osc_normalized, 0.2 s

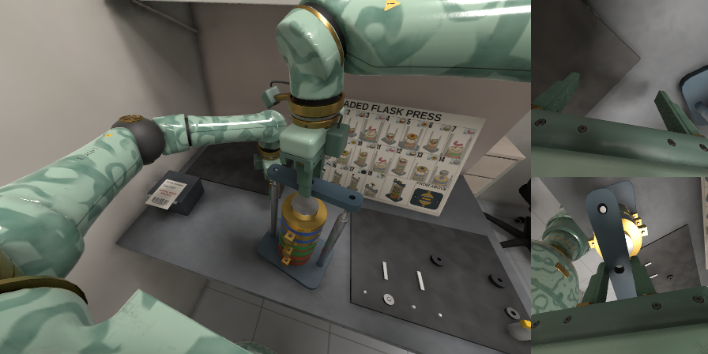R 381 50 283, -2 -13 -99, 98 -21 1, 32. L 542 193 63, 0 2 -100, -83 -55 -1, 110. Base. Camera 134 31 538, 64 27 -72, 39 -92 0

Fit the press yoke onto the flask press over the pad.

[-0.005, -0.001, 0.003, 0.000, 0.001, -0.019, 0.98, 0.000, 0.000, 0.000, 0.000, 0.000, 0.000, -1.00, 0.000, 0.000, 0.000]
